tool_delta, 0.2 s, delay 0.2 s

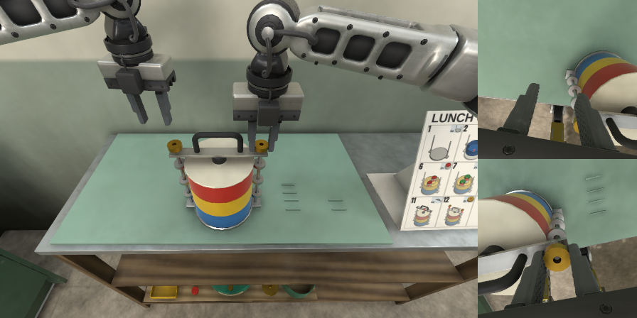R 46 283 314, 0 100 -1, 100 0 0, 27. L -175 254 366, 0 100 1, 100 0 -10, 42. Base. Head 0 46. Camera 518, 0 72 69, 100 0 0

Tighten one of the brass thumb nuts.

R500500501500500500473 L454548478500499496500 B500500500
